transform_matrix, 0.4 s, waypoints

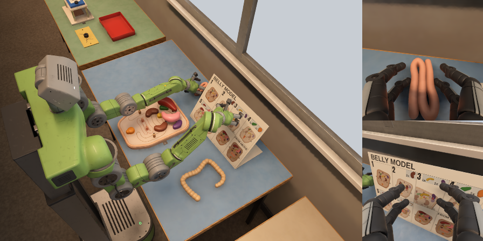R 714 -145 259, 74 34 -58, 41 -91 0, 71, tips 18 -44 147, 18 43 147, -18 38 147, -18 -38 147. L 821 257 30, 81 11 -57, 13 -99 0, 70, tips 18 43 147, 18 -43 147, -18 -32 148, -18 32 148. Base. Camera 87 -772 1316, 30 53 -79, 87 -50 0
right matrix: 0.533 0.412 0.738 0.714 0.238 -0.911 0.337 -0.145 0.812 -0.004 -0.584 0.259; gripper: 0.071; thumb: 0.018 -0.044 0.147; index: 0.018 0.043 0.147; middle: -0.018 0.038 0.147; ring: -0.018 -0.038 0.147
left matrix: 0.569 0.132 0.812 0.821 0.072 -0.991 0.110 0.257 0.819 -0.004 -0.574 0.030; gripper: 0.070; thumb: 0.018 0.043 0.147; index: 0.018 -0.043 0.147; middle: -0.018 -0.032 0.148; ring: -0.018 0.032 0.148
base: 0.000 0.000 0.000

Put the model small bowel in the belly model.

right matrix: 0.530 0.422 0.735 0.713 0.247 -0.907 0.342 -0.146 0.811 0.000 -0.585 0.259; thumb: 0.018 -0.043 0.147; middle: -0.018 0.039 0.147
left matrix: 0.569 0.126 0.813 0.821 0.071 -0.992 0.104 0.257 0.819 -0.001 -0.573 0.054; middle: -0.018 -0.019 0.146; ring: -0.018 0.018 0.145
base: 0.000 0.000 -0.001
